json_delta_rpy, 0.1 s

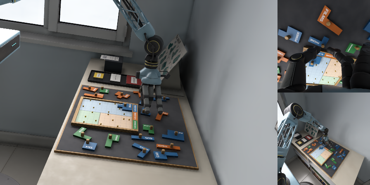R 775 174 71, 2 -7 -100, 25 -97 7, 20, tips 0 -23 176, 30 122 159, 0 20 178, -30 122 159. Base. Camera 622 -1199 706, 8 92 -39, 99 -2 15

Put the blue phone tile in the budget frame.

{"arm": {"position": {"x": -0.9, "y": 0.1, "z": -8.1}}}
